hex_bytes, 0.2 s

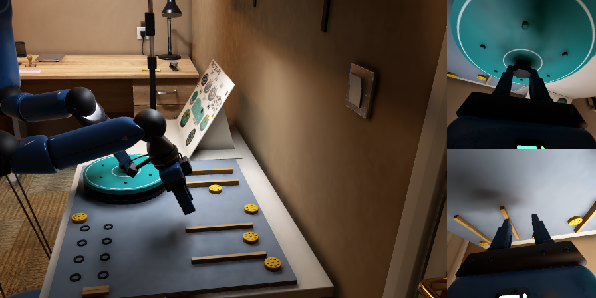R -69 538 919, 38 92 7, -17 0 98, 43. L -260 520 1111, 42 86 28, -55 0 83, 36. Base. Camera 1388, 2 39 92, 100 -4 0

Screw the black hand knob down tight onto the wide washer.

8008008008008008008A68008008008008008007FC800800800
